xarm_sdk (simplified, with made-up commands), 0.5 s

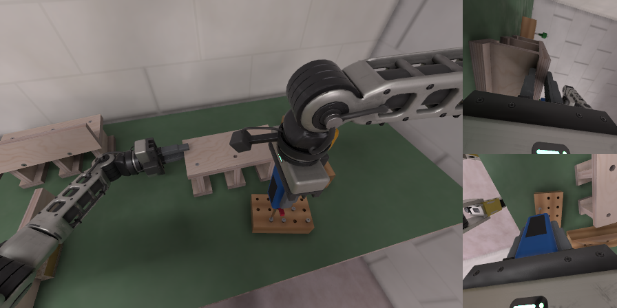R 306 -95 200, 1 0 -100, 99 16 1, 42. L 487 135 107, 30 -95 0, 0 0 100, 18. Base. Head 0 50. Camera 116 0 534, 64 1 -76, 1 -100 0
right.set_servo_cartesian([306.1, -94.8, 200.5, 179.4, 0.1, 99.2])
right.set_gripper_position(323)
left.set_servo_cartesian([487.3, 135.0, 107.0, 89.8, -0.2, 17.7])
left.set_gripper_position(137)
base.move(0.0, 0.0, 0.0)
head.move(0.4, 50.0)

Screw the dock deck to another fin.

right.set_servo_cartesian([305.9, -94.8, 251.0, 179.6, 0.0, 99.2])
right.set_gripper_position(245)
left.set_servo_cartesian([486.5, 136.7, 102.2, 90.2, -0.1, 17.7])
left.set_gripper_position(3)
base.move(-0.1, 0.0, 0.0)
head.move(0.6, 50.0)
